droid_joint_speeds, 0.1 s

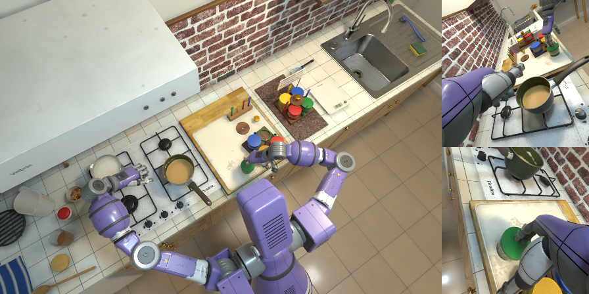R joints 103 71 -71 127 86 -73 11, 408 -204 111, -14 -14 -98, 70 69 -19, 87, tips 15 -5 125, 24 98 126, 6 97 125, -10 40 66. L joints 148 47 -119 46 -30 92 109, 557 333 300, 0 -10 -100, -31 95 -9, 0, tips 65 -95 80, 23 -80 105, 5 -84 111, -13 -79 106. Torso joints 440. Base. Camera 114 193 1411, 34 -20 -92, -51 -86 1

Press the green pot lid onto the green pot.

[-0.05, 0.01, -0.03, 0.07, -0.13, 0.03, 0.05, 0.08, 0.000, 0.000, 0.000, 0.000, 0.000, 0.000, 0.000, 0.000, 0.000, 0.000, 0.000, 0.000, 0.00, -0.01, 0.00, -0.01, 0.00, 0.00, 0.00, 1.00, 0.000, 0.000, 0.000, 0.000, 0.000, 0.000, 0.000, 0.000, 0.000, 0.000, 0.000, 0.000, -0.001, 0.000, 0.000, 0.00]
